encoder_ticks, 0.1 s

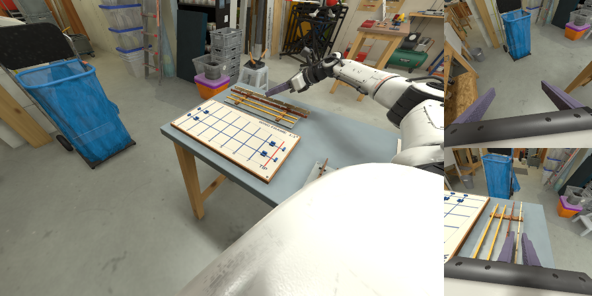R joints 55 80 -55 52 -53 52 -58, 563 -661 41, 76 17 -63, 22 -97 0, 20. L joints -17 77 37 129 -109 69 26, 481 388 136, 74 -9 -67, -12 -99 0, 128. Torso joints 326. Base. Head -38 45. Camera 134 -50 401, 56 -43 -71, -61 -79 0
2673,2954,1421,2642,1441,2640,1387,20,1851,2928,2466,3513,812,2832,2347,128,326,0,0,2048,1617,2562

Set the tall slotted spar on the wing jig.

2669,2943,1399,2623,1471,2626,1357,20,1850,2927,2466,3513,811,2832,2346,128,326,0,0,2048,1617,2562
